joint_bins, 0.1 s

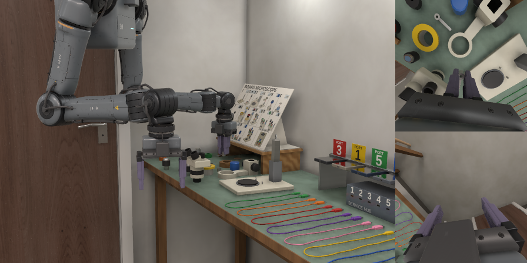R joints -22 -3 20 122 21 -101 35, 269 -380 194, 0 0 -100, -96 -27 0, 94. L joints -4 0 21 96 12 -92 -149, 378 397 125, -1 1 -100, 90 -44 -1, 15. Torso joints 650. Base. Camera 505 -1591 528, -12 98 -16, 99 12 0

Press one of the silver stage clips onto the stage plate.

128 128 128 128 128 128 128 255 130 128 122 123 122 131 125 0 128 128 128 128
